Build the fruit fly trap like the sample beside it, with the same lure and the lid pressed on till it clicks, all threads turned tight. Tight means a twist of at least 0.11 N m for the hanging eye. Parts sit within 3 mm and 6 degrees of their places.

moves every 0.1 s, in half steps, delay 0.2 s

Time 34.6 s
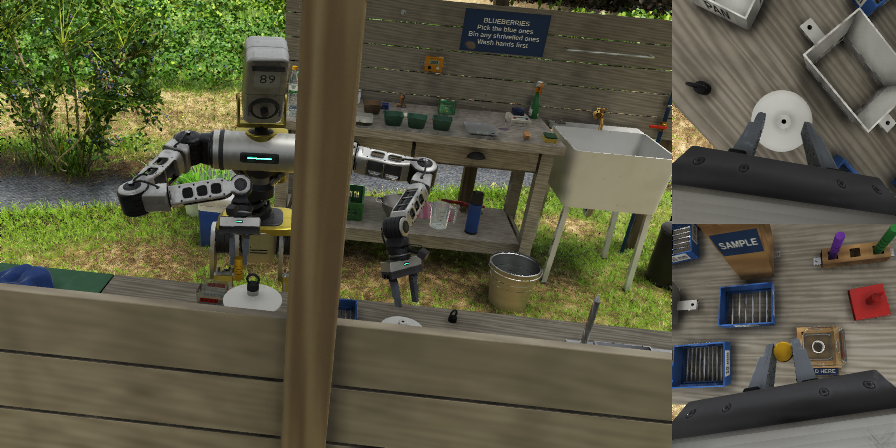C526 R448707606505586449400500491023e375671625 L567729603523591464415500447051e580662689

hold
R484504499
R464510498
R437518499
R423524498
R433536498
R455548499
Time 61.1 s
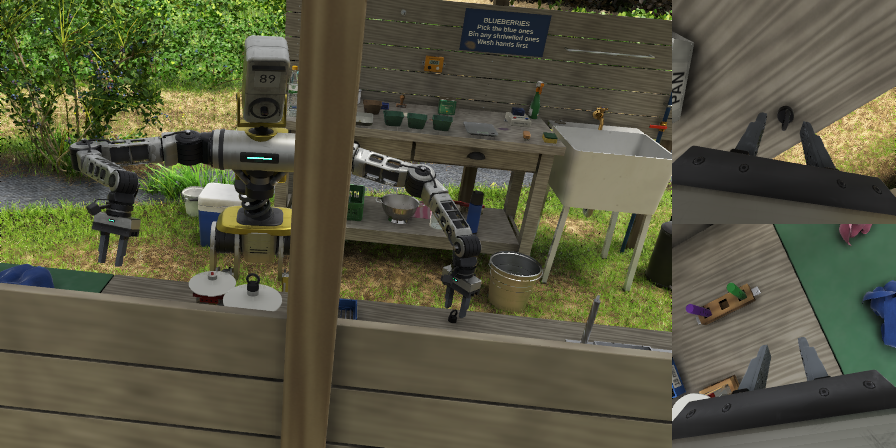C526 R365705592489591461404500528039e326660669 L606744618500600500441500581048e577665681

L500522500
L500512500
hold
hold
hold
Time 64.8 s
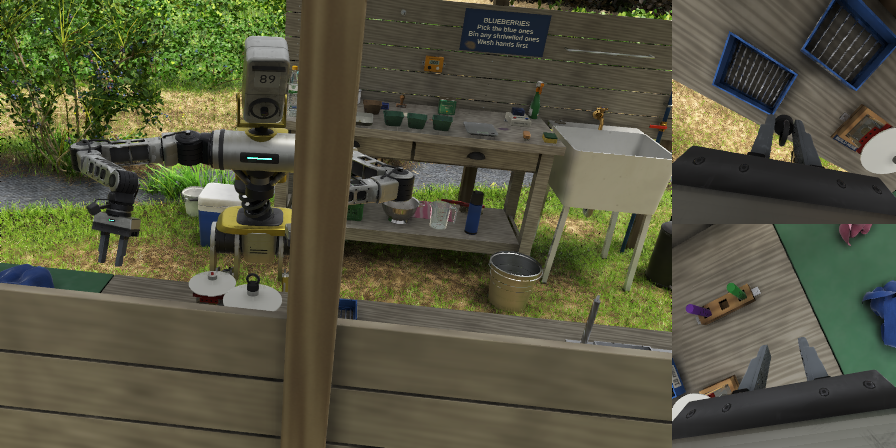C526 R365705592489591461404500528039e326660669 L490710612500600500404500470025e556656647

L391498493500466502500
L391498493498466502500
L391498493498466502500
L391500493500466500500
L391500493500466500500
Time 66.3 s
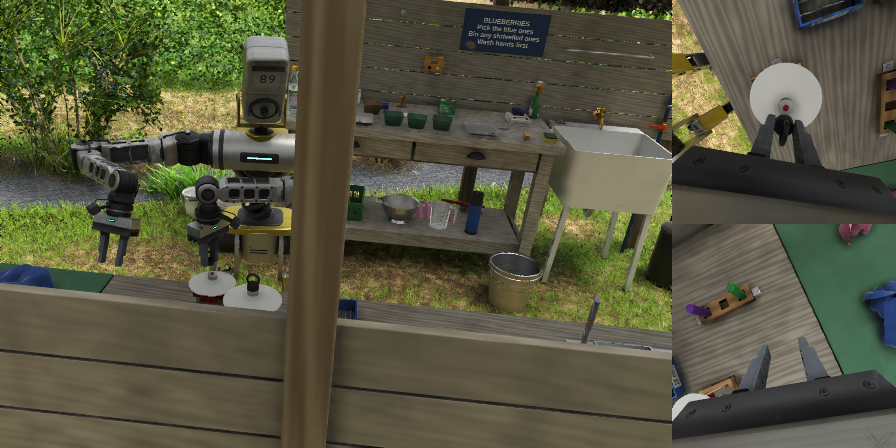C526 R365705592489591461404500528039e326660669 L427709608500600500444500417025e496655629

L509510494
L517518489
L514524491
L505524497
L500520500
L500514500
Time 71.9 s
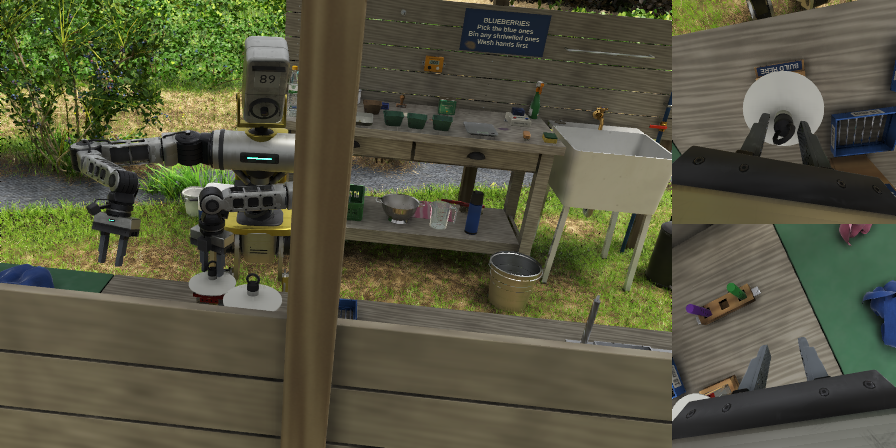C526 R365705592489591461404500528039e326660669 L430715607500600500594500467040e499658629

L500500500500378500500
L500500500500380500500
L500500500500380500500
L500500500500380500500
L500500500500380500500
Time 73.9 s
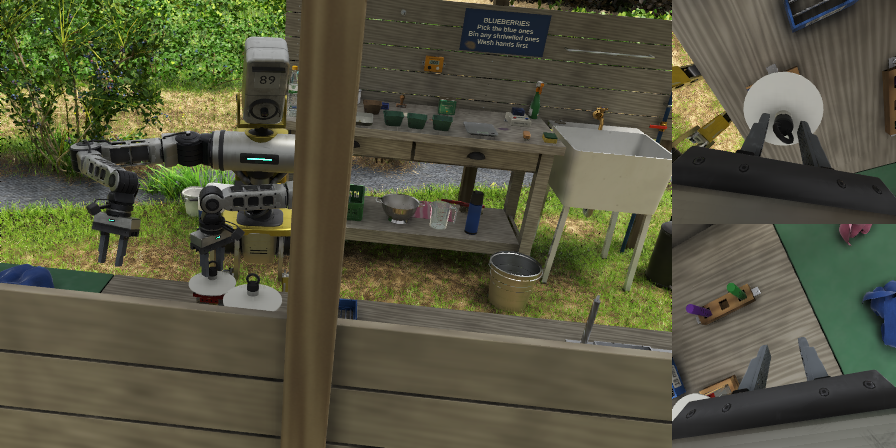C526 R365705592489591461404500528039e326661669 L430715606500600500456500410040e499658629

L500500500500438500500
L500500500500470500479
hold
hold
hold
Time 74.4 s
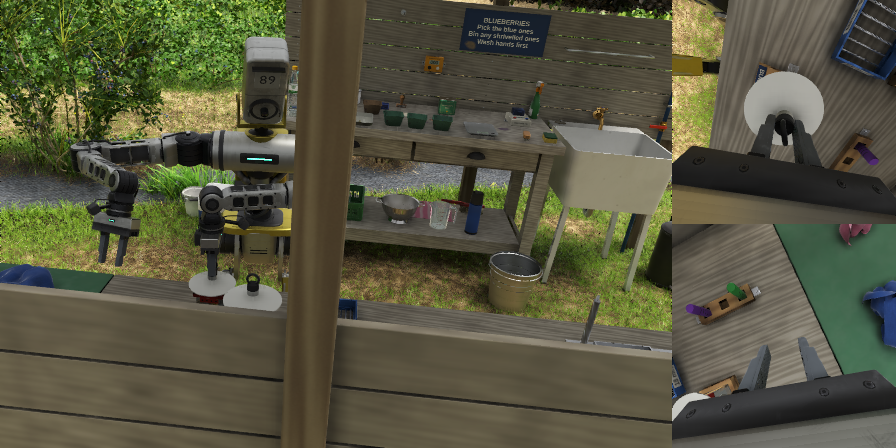C526 R365705592489591461404500528039e326661669 L430715606500600500506500400025e499657629

L500500500502526500500
L500500500502570500500
L500500502500602500500
L500500502500612500500
L500500500500614498500
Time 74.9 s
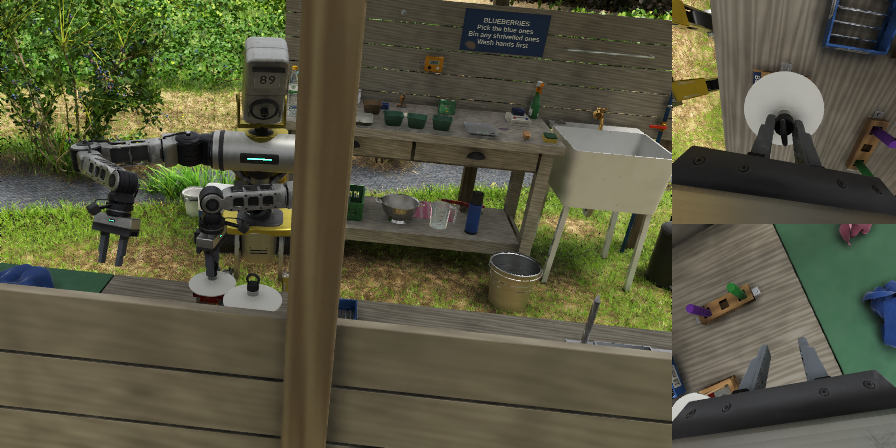C526 R365705592489591461404500528039e326661669 L430715606499600500463500407025e499657629

L500500500500614498500
L500500500500614500500
L502500500500614500500
L502500500500614500500
L500500500500614500500
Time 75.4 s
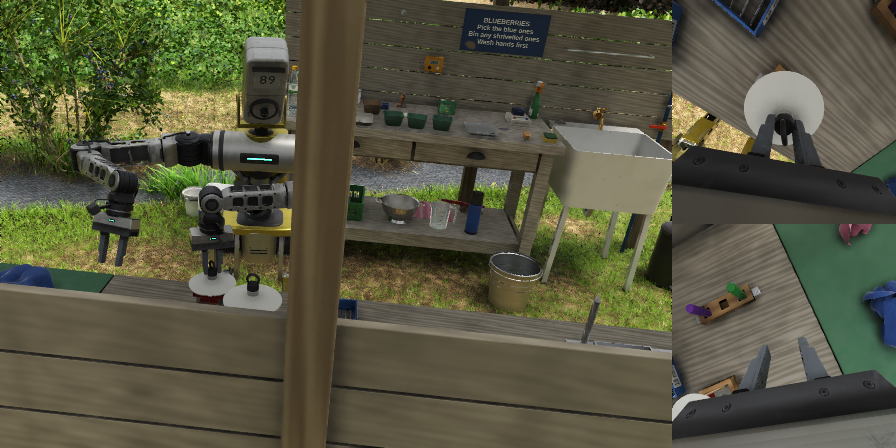C526 R365705592489591461404500528039e326661669 L430715607500600500403500476025e498658629

L500500498500614500500
L500500498500614500500
L500500500498612500500
L500500500498612500500
L500500498498614500500
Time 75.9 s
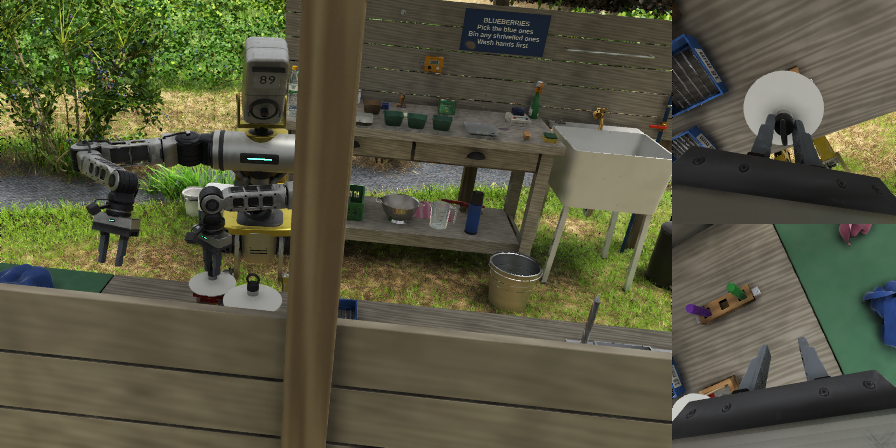C526 R365705592489591461404500528039e326661669 L430715607500600501432499573025e499658629

L500500498500614500500
L500500498500614500500
L500500500500614500500
L500500500498614500500
L500500500498614500500
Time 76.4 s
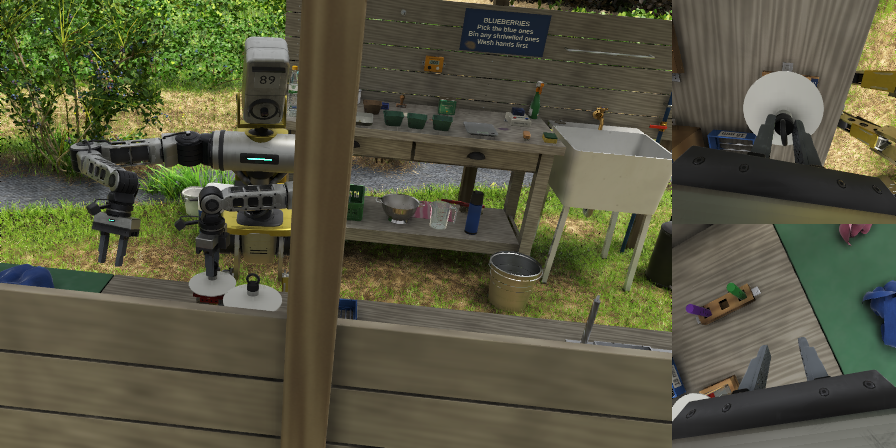C526 R365705592489591461404500528039e326661669 L430715606500600501529500596025e498658629

L500500498500614500500
L500500498500614500500
L500500500500614500500
L500500500500614500500
L500500500500614500500
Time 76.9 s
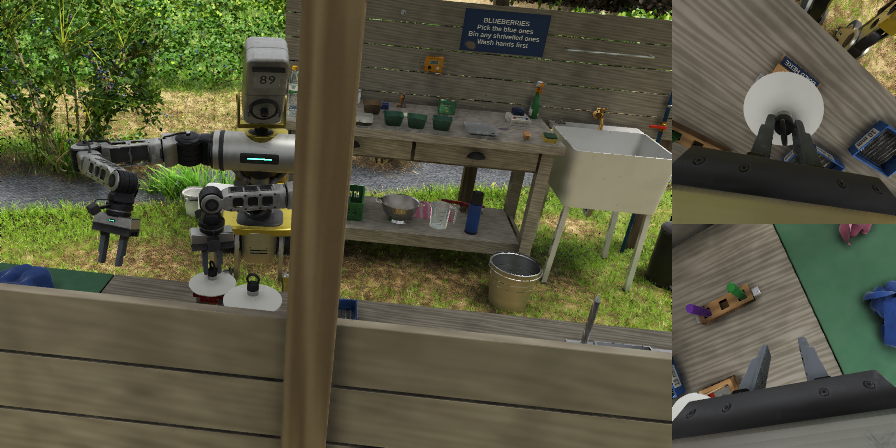C526 R365705592489591461404500528039e326661669 L430715606500600500598500521025e498658629

L500500500500614500500
L500500500500614500500
L500500500500614500500
L500500500500588500500
L500500500500544500500
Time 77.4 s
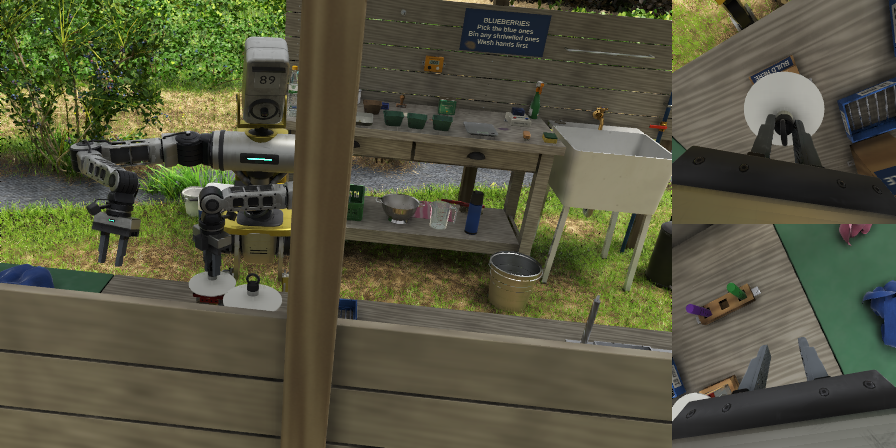C526 R365705592489591461404500528039e326661669 L430715606500600500567500425025e499658629

hold
hold
L500500500500500500515
hold
hold
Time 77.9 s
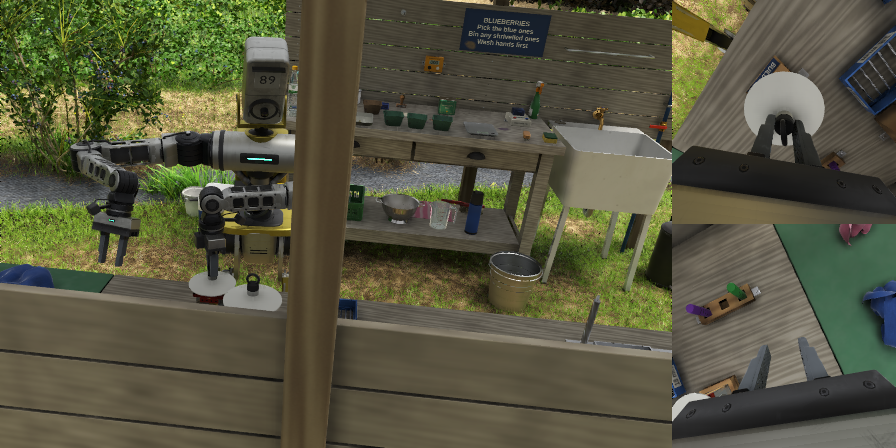C526 R365705592489591461404500528039e326661669 L430715606500600500541500409027e499658629

hold
L500500500500490498500
L500500500500450498500
L500500500498406500500
L500500500498386500500
L500500500500382500500
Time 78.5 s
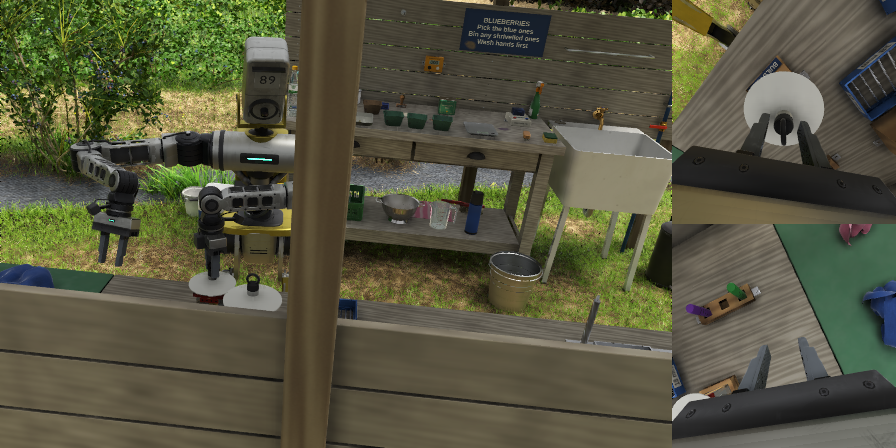C526 R365705592489591461404500528039e326661669 L430715606500600500555500416040e498658629

L500500500500380500500
L500500500500380500500
L500500500500380502500
L500500500500380502500
L500500500500380500500
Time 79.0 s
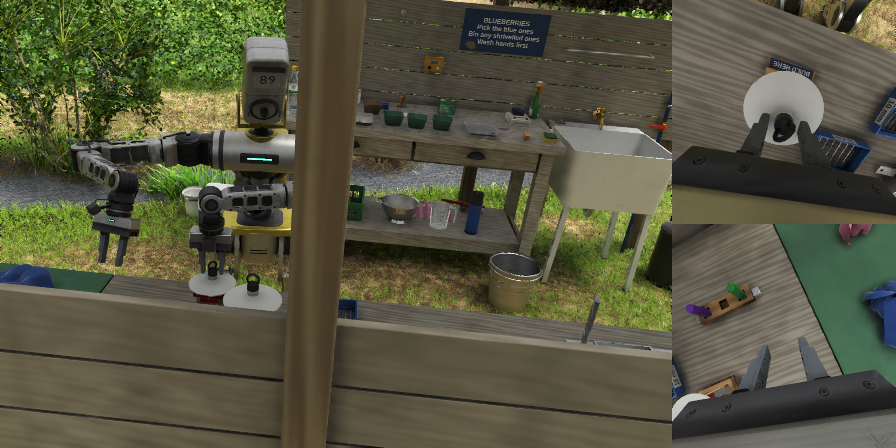C526 R365705592489591461404500528039e326661669 L430715606500600500600500510040e498658629

L500500500500380500500
L500500500500382500500
L500500500500382500500
Re500498500 L500500500500380500500e500508500
L500500500500380500500
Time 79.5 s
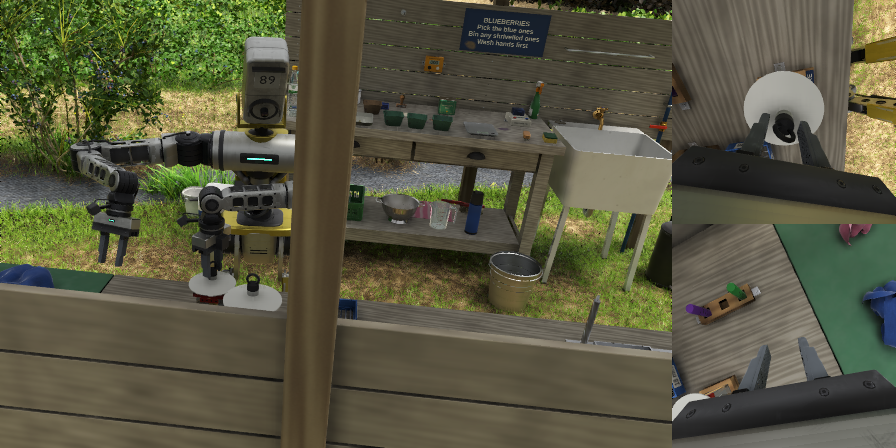C526 R365705592489591461404500528039e326661669 L430715606500600500536500593040e498657629

L502502500500380500500
L500500500500380500500
L500500500500380500500
L500500500500388500500
L500500500500426500500
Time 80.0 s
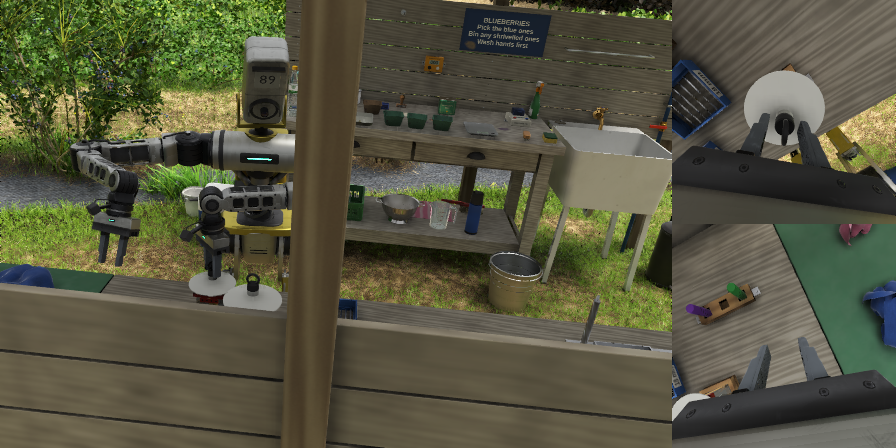C526 R365705592489591461404500528039e326660669 L430715607500600500432500573040e499658629

L500500500500468500500
L500500500500488500500
L500500500500492500500
L500500500500494500500
L500500500500494500479
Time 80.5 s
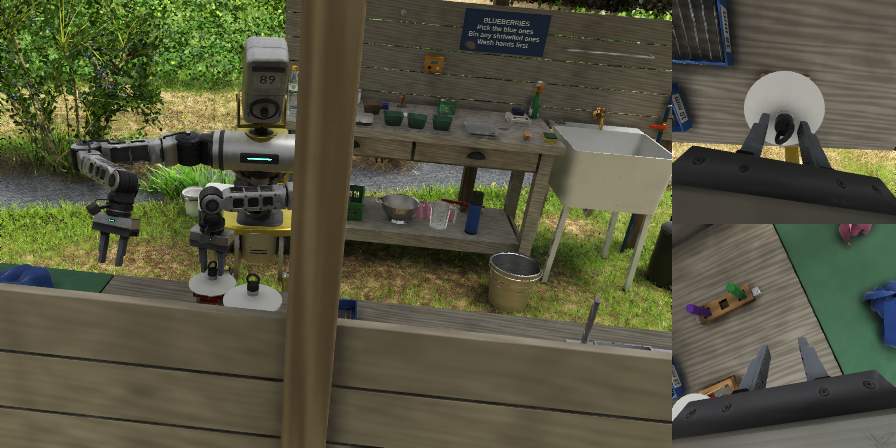C526 R365705592489591461404500528039e326660669 L430715607500600500403500524040e499658629

hold
hold
hold
L500500500500506500500
L500500500500544500500
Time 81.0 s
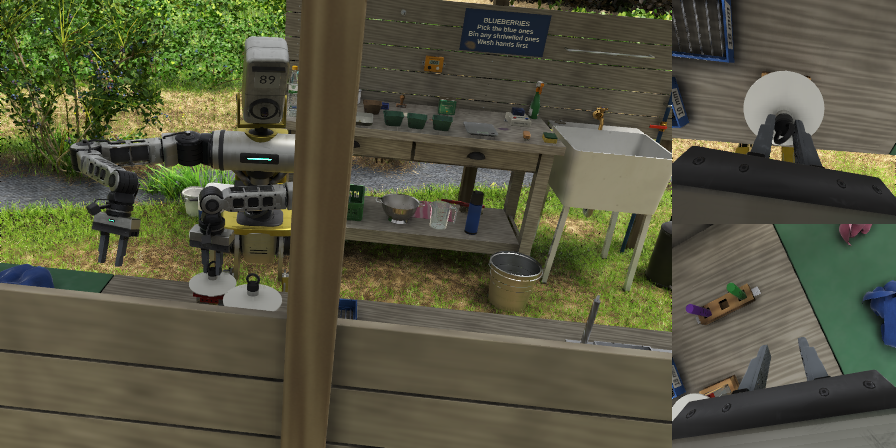C526 R365705592489591461404500528039e326660669 L430715607500600500402500520025e499658629

L500500500500586500500
L500500500500606500500
L500500500500610500500
L500500500500610500500
L500500500500610500500
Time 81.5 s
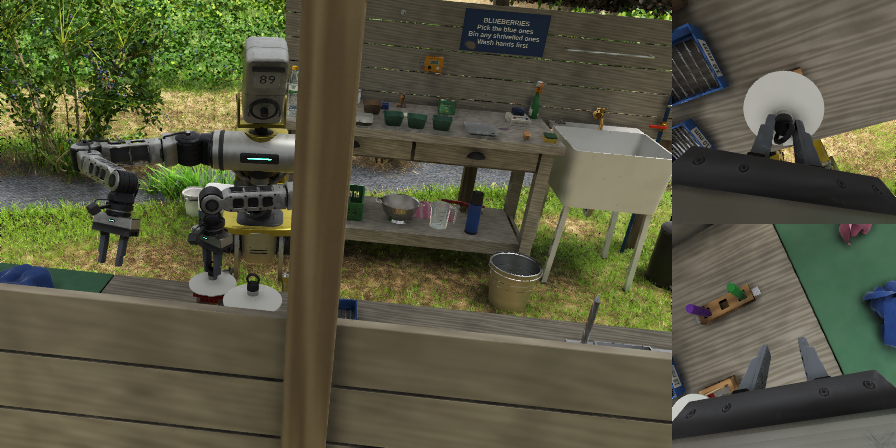C526 R365705592489591461404500528039e326660669 L430715607500600500425500566025e498658629

L500500500500610500500
L500500498500610500500
L500500498500610500500
L500500500500610500500
L500500500500610500500
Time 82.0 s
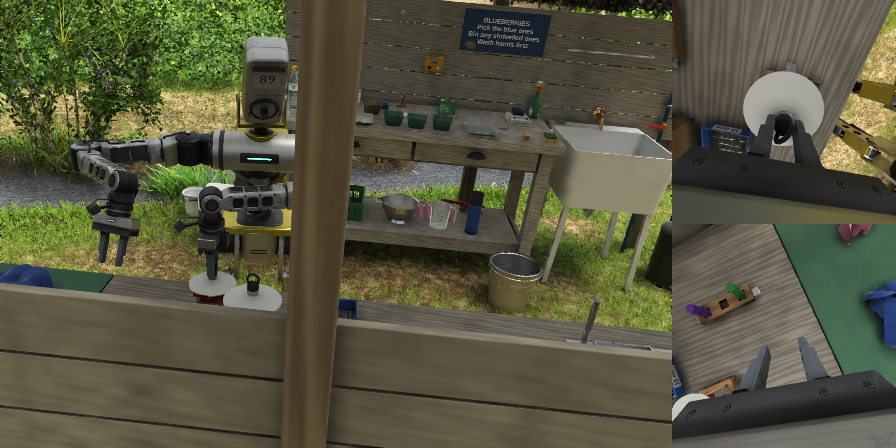C526 R365705592489591461404500528039e326660669 L430715607500600500517500598025e498658629

L500500500500604500500
L500500498500580500500
L500500500500554500500
L500500500500540500500
L500500500500536500500
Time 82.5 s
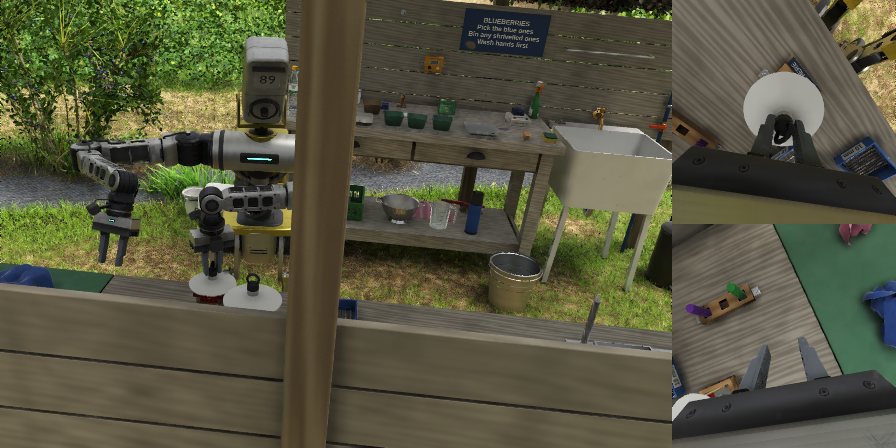C526 R365705592489591461404500528039e326660669 L430715607500600500589500545025e498658629

L500500500500536500500
L500500500500540500500
L500500500500566500500
L500500500500594500500
L500500500500606500500
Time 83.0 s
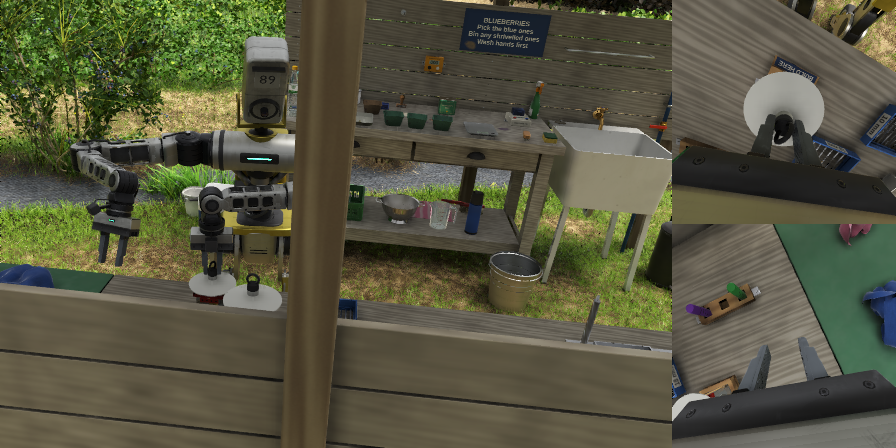C526 R365705592489591461404500528039e326660669 L430715607500600500600500510025e498658629

L500500500500608500500
L500500500500610500500
L500500500500604500500
L500500500500564500500
L500500500500524500500
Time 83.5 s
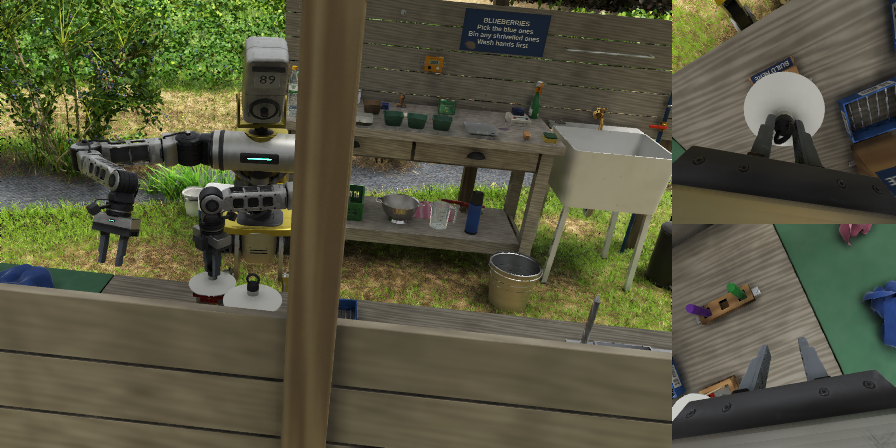C526 R365705592489591461404500528039e326660669 L430715607500600500566500425025e499658629

hold
hold
hold
L500500498500498500515
hold
L500500500
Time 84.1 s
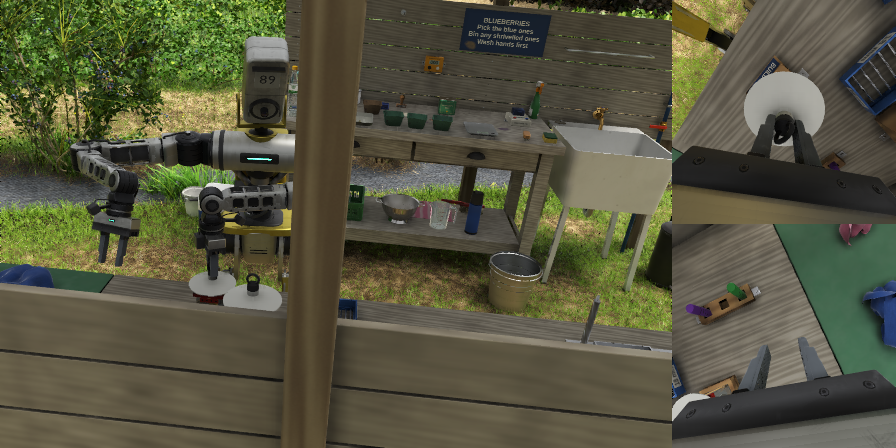C526 R365705592489591461404500528039e326660669 L430715607500600500541500409025e499658629

hold
L500500500500474500500
L500500500500426500500
L500500500500392500500
L500500500500382500500
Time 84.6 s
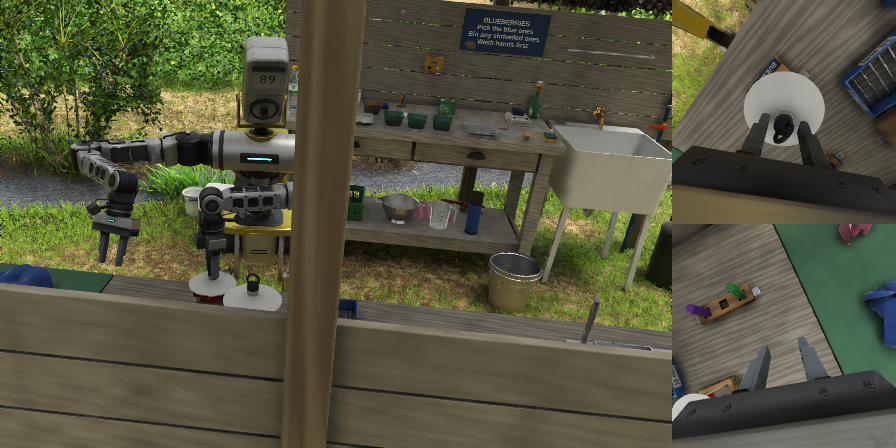C526 R365705592489591461404500528039e326660669 L430715606500600500549500413040e499658629

L500500500500380500500
L500500500500378498500
L500500500500378500500
L500500500500380500500
L500500500500380500500
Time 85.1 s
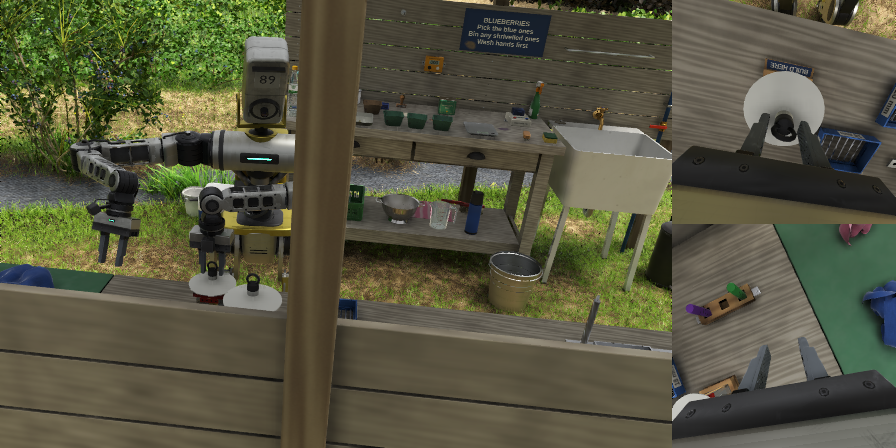C526 R365705592489591461404500528039e326660669 L430715606500600500600500500040e498658629

L500500500500380500500
L500500500500380500500
L500500500500378500500
L500500500500378500500
L500500500500380500500
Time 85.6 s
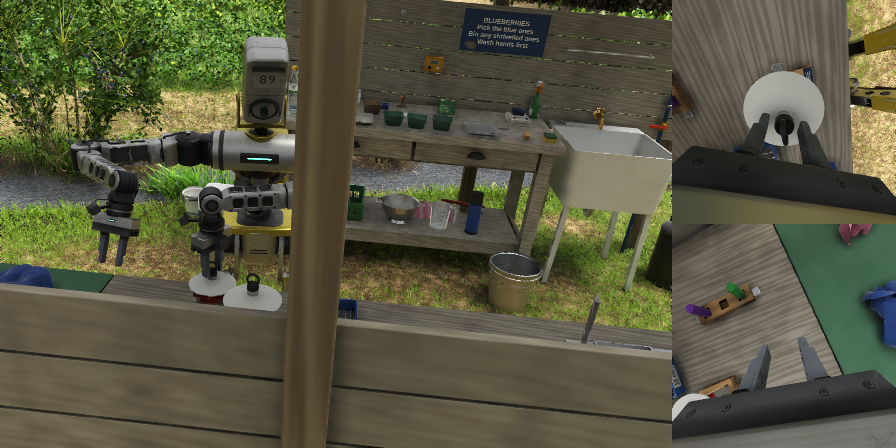C526 R365705592489591461404500528039e326660669 L430715606500600500544500590040e498658629

L500500500500380500500
L500500500500380500500e500504500
L500500500500378500500
L500500500500378500500
L500500500500380500500
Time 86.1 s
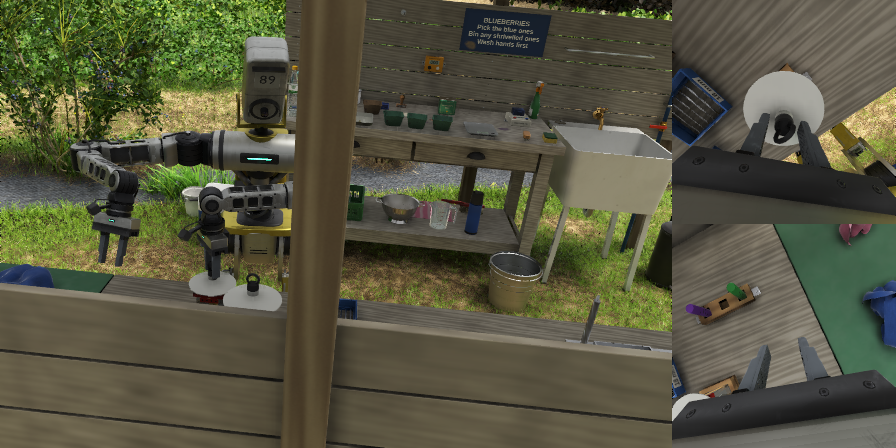C526 R365705592489591461404500528039e326661669 L430715606500600500438500578040e498658629

L500500500500380500500
L500500500500380498500
L500500500500380498500
Re500500502 L500500500500378500500e500506500
L500500500500378500500
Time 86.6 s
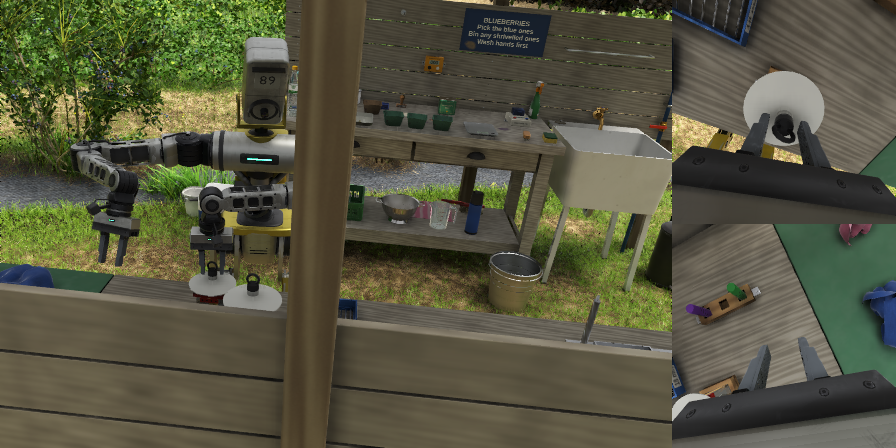C526 R365705592489591461404500528039e326661669 L430715606500600500402500478040e498658629

L502500500500380500500
L500500500500380500500
L500500500500400500500
L500500500500438500500
L500500500500472500479
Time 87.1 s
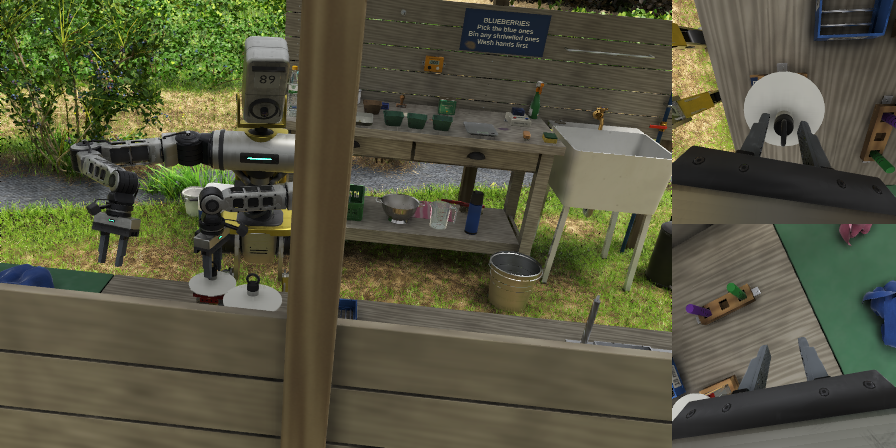C526 R365705592489591461404500528039e326661669 L430715606500600500477500403040e499658629

L500500500500490500500
hold
hold
L500500500500526500500
L500500500500572500500
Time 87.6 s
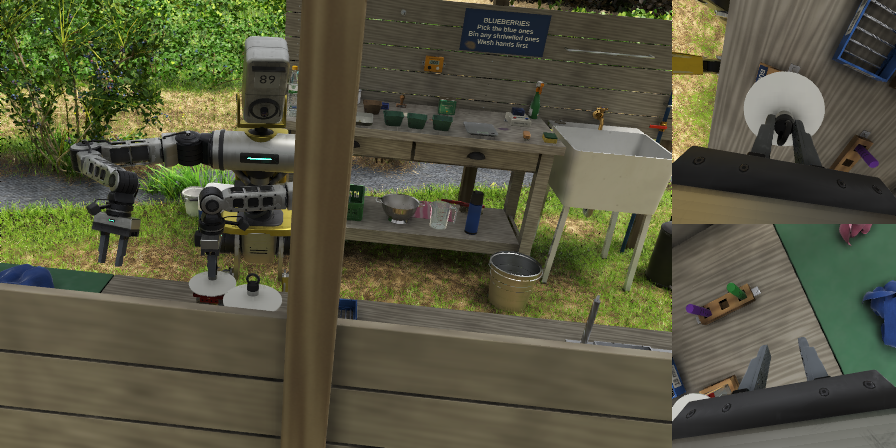C526 R365705592489591461404500528039e326661669 L430715607500600500507500400025e499658629

L500500500500602500500
L500500500500612500500
L500500500500614500500
L500500500500614500500
L500500500500614500500
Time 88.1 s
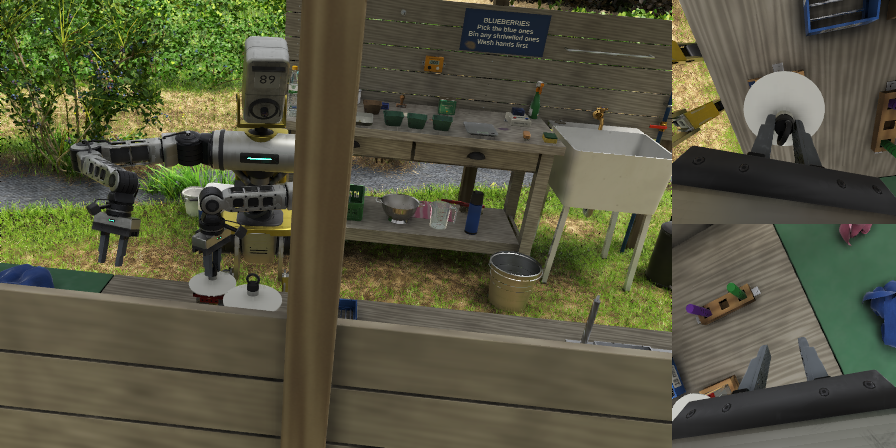C526 R365705592489591461404500528039e326661669 L430715606500600500445500417025e499658629

L500500500500614500500
L500500500500614500500
L500500500500614500500
L500500500500614500500
L500500500500614500500
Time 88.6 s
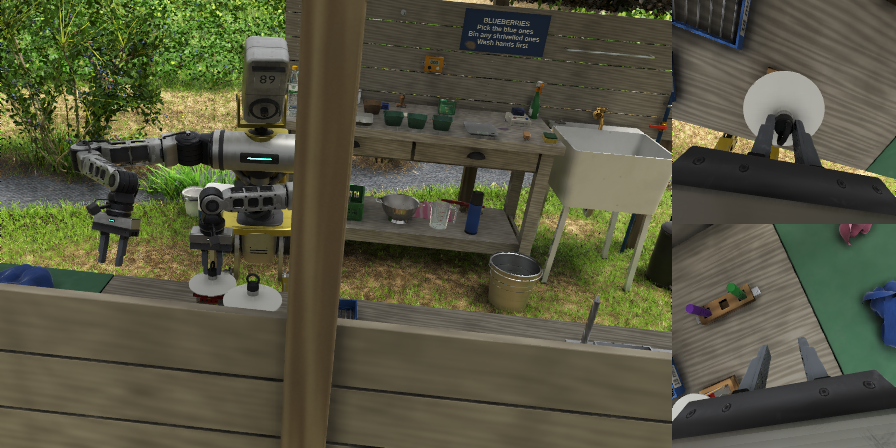C526 R365705592489591461404500528039e326661669 L430716607500600500400500507025e499658629

L500500500498614500500
L500500500498614500500
L500500498500614500500
L500500498500614500500
L500500500500614500500
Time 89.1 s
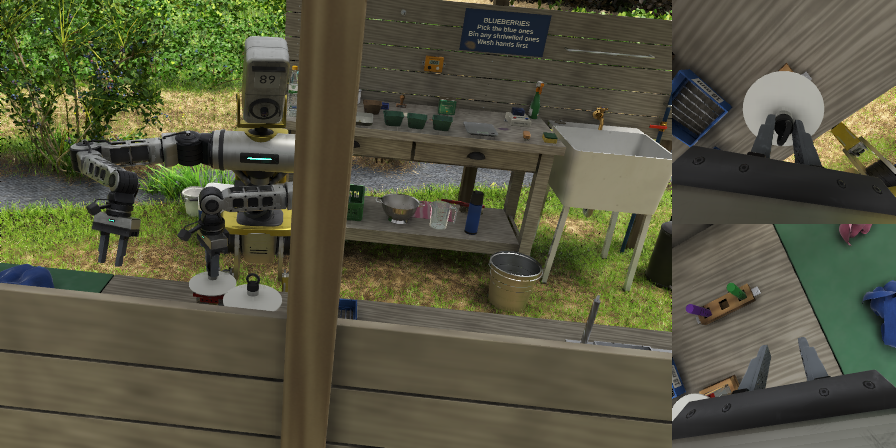C526 R365705592489591461404500528039e326661669 L430716607500600500457500590025e498658629

L500500500498614500500
L500500500500614500500
L500500498500614500500
L500500498500614500500
L500500500500614500500
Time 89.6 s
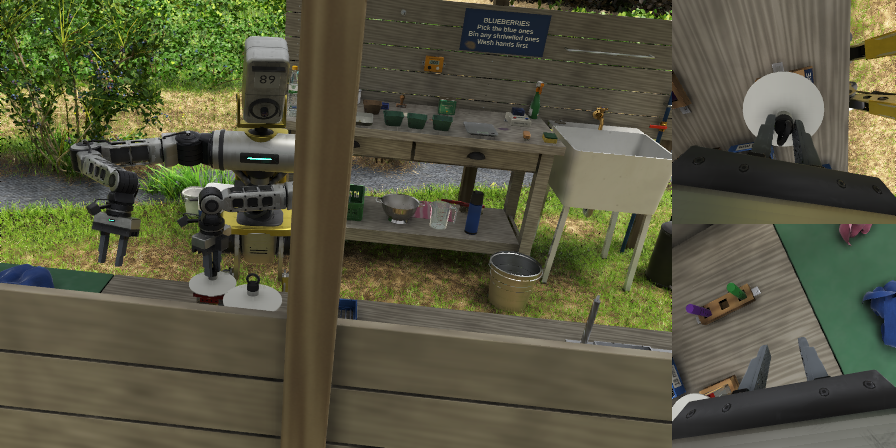C526 R365705592489591461404500528039e326661669 L430716607500600500558500582025e498658629

L500500500500614500500
L500500500500614500500
L500500500500614500500
L500500500500614500500
L500500500500614500500
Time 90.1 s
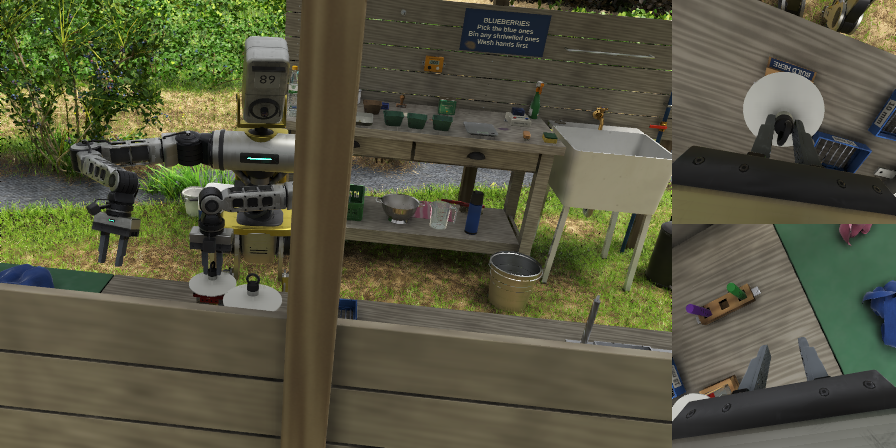C526 R365705592489591461404500528039e326661669 L430716607500600500599500490025e498658629

L500500500500614500500
L500500500500588500500
L500500500500544500500
hold
hold
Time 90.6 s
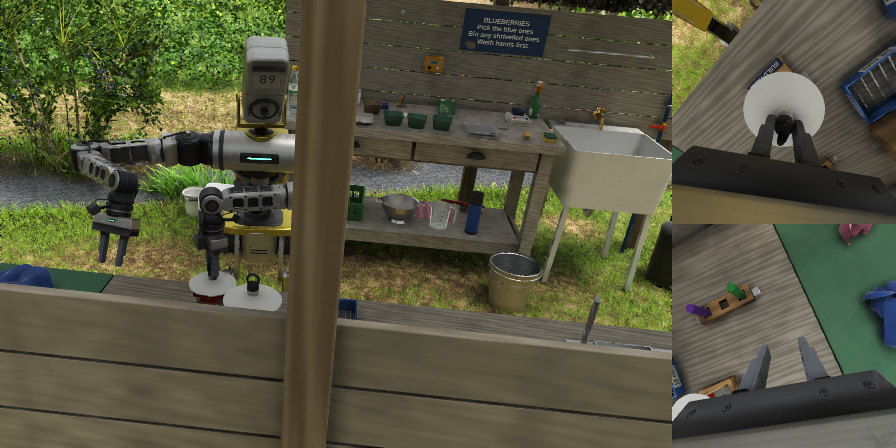C526 R365705592489591461404500528039e326661669 L430716607500600500546500411025e499658629

L500500500500498500515
hold
L500500500500500500500
hold
L500500500500492500500
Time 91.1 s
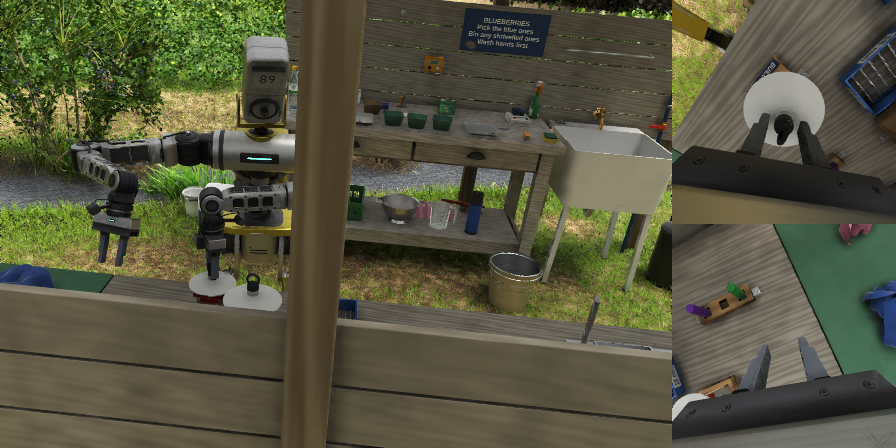C526 R365705592489591461404500528039e326661669 L430716607500600500542500409040e499658629

L500500500500452500500
L500500500500408500500
L500500500500388500500
L500500500500384500500
L500500500500384500500
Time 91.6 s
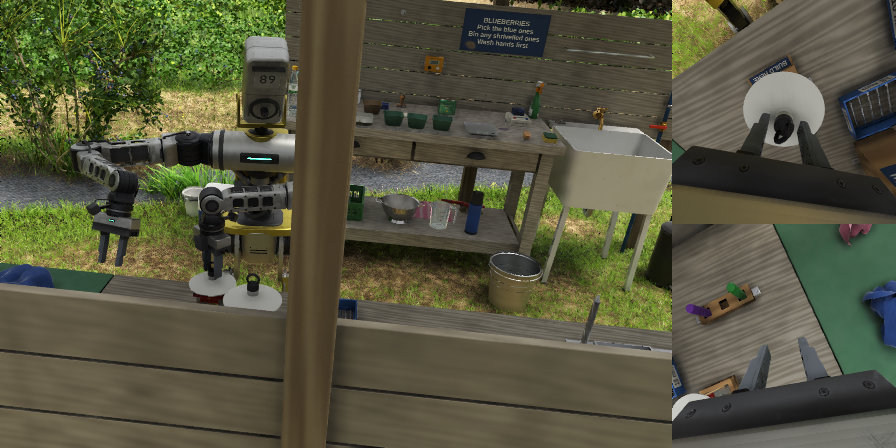C526 R365705592489591461404500528039e326661669 L430716607500600500577500437040e499658629

L500500500500384500500
L500500500500384500500
L500500500500384500500
L500500500500382500500
L500500500500382500500
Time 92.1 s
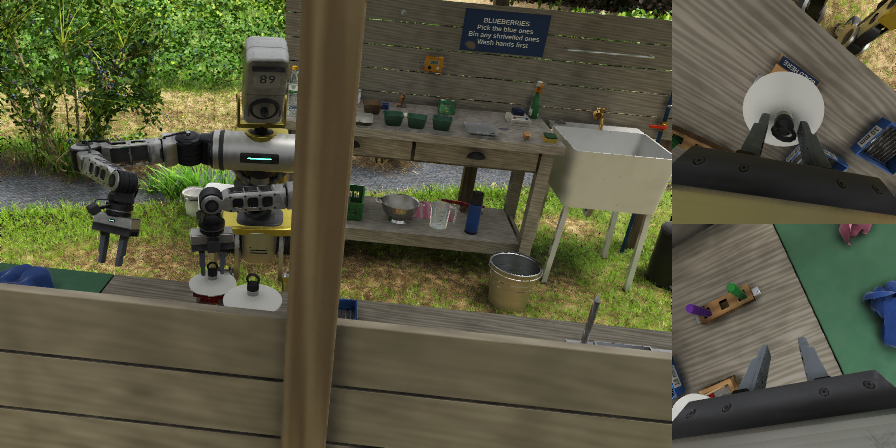C526 R365705592489591461404500528039e326661669 L430716607500600500593500538040e498658629

L500500500500384500500
L500500500500384500500
L500500500500384500500
L500500498498384500500e502506500
L500500498498384500500
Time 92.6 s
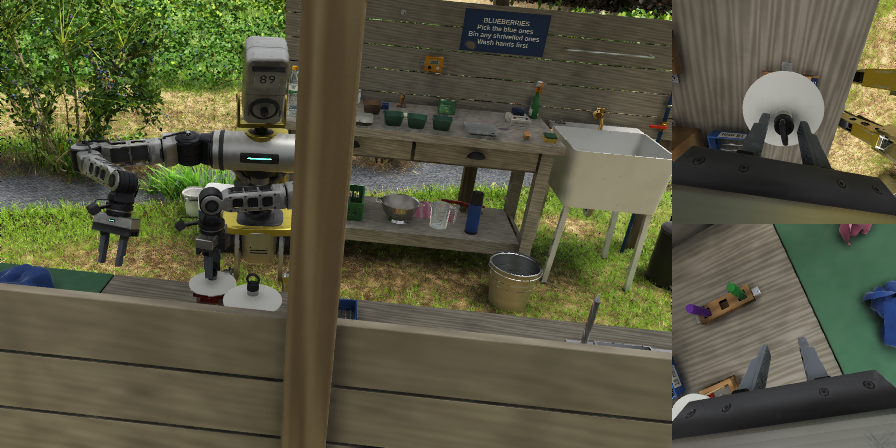C526 R365705592489591461404500528039e326661669 L430716607500600500510500600040e498658629

L500500500500382500500
L500500500500382500500
L500500500500384500500
L500500502500384500500
L500500500500384500500
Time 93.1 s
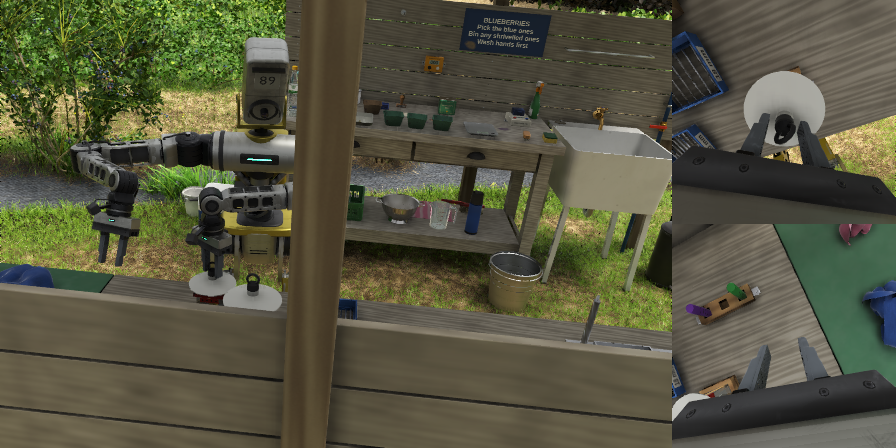C526 R365705592489591461404500528039e326661669 L430716606500600500411500546040e498658629

L500500500500384500500
L500500500500382500500
L500500500500382500500
L500500500500384500500
L500500500500384500500
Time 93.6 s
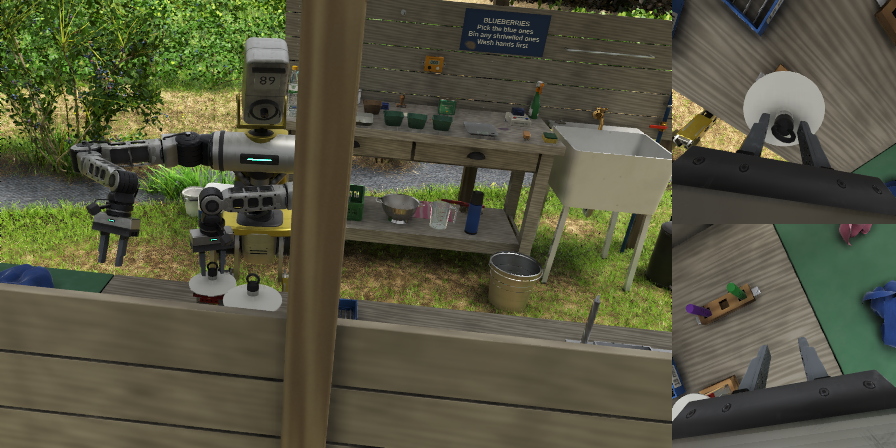C526 R365705592489591461404500528039e326661669 L430716607500600500412500452040e498658629

L500500500500390500500
Re500500502 L500500500500422500500e500508500
L500500500500458500473
L500502500500482500500
hold
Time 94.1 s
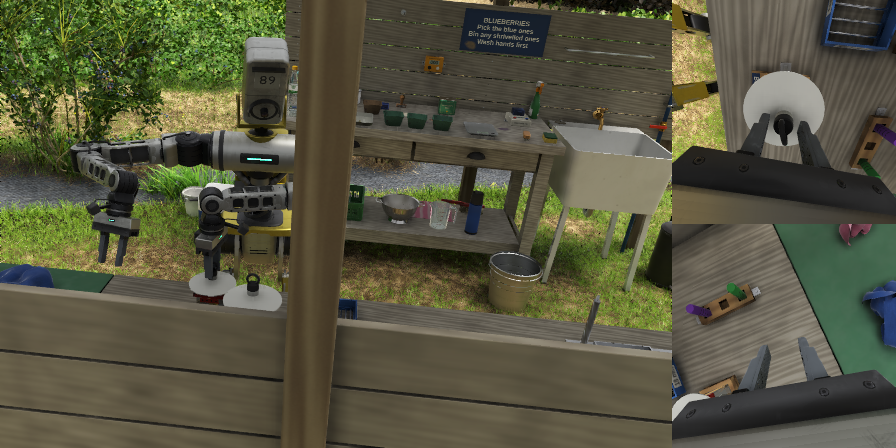C526 R365705592489591461404500528039e326661669 L430716607500600500482500402040e499658629

hold
L500500500500508500500
L500500500500548500500
L500500500500592500500
L500500500500612500500
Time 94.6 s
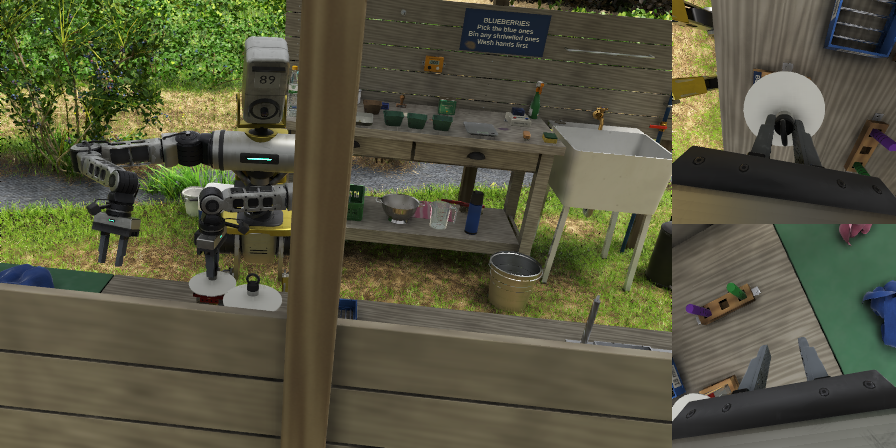C526 R365705592489591461404500528039e326661669 L430716607500600500481500402025e499659629

L500500500500616500500
L500500500500616498500
L500500500500616498500
L500500500500616500500
L500502498500616500500
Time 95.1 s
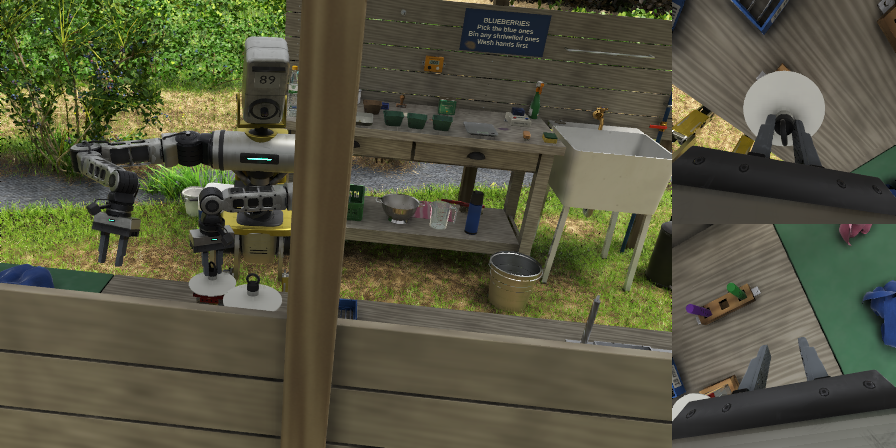C526 R365705592489591461404500528039e326661669 L430716607500600500406500467025e499659629

L500502498500616500500
L500500500500616500500
L500502500498616500500
L500502500498616500500
L500500498500616500500
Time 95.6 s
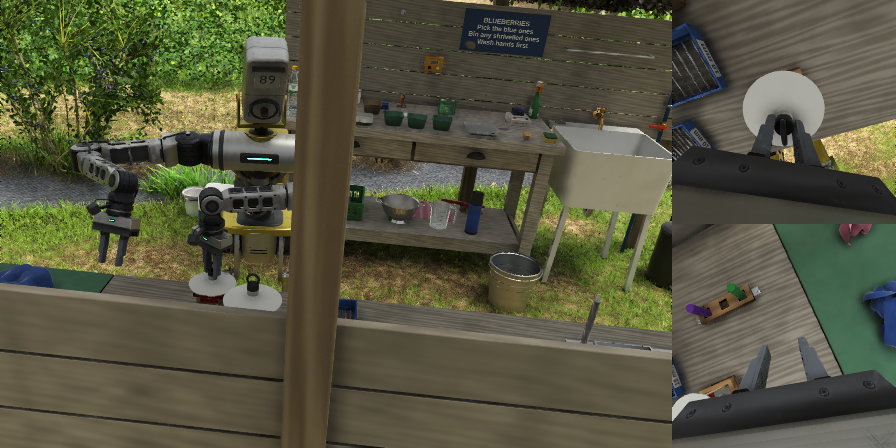C526 R365705592489591461404500528039e326661669 L430716607500600500426500567025e498659629

L500500498500616500500
L500500500498616500500
L500502500498616500500
L500500498500616500500
L500500498500612500500
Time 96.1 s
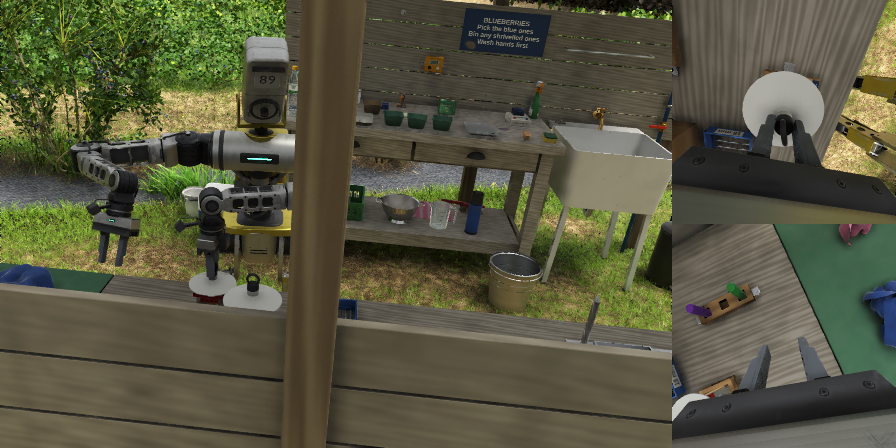C526 R365705592489591461404500528039e326661669 L430716607500600500524500597025e498658629

L500500500500596500500
L500500500500580500500
L500500500500572500500
L500500500500570500500
L500502498500572500500
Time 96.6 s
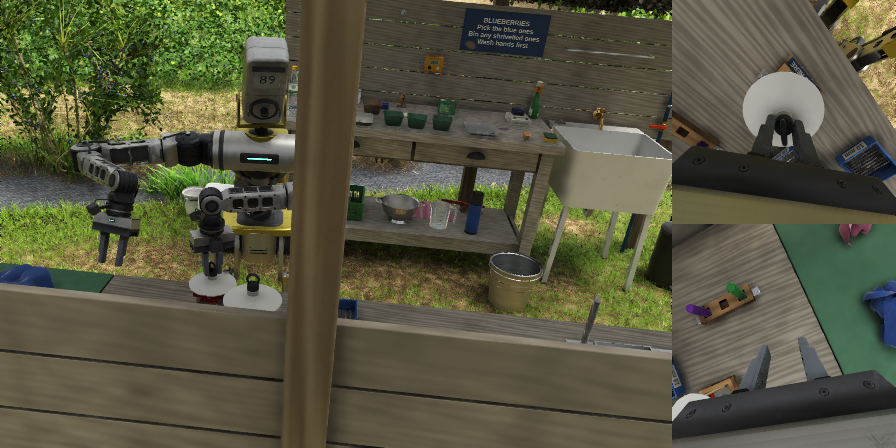C526 R365705592489591461404500528039e326661669 L430716607500600500591500542025e498658629

L500502500500568500500
L500500500500542500500
L502500500500516500500
hold
hold
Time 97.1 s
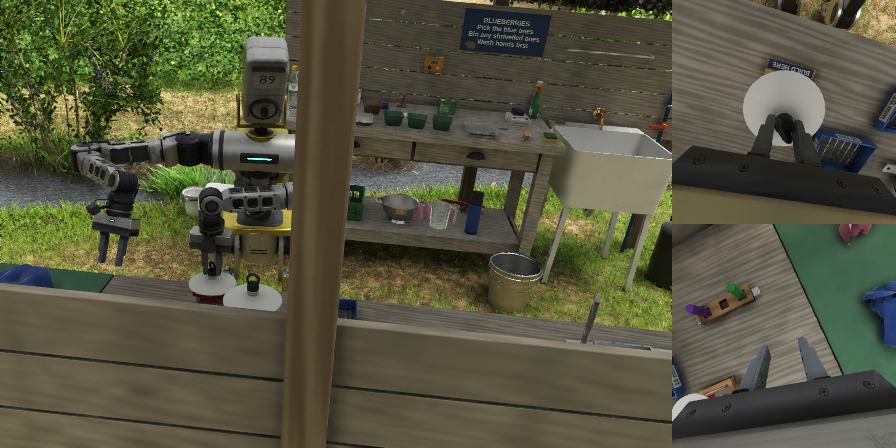C526 R365705592489591461404500528039e326661669 L430716606500600500600500494025e498658629

hold
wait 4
L500500500500530500500
L500500500500556500500
L500500500500568498500
L500500500500566498500
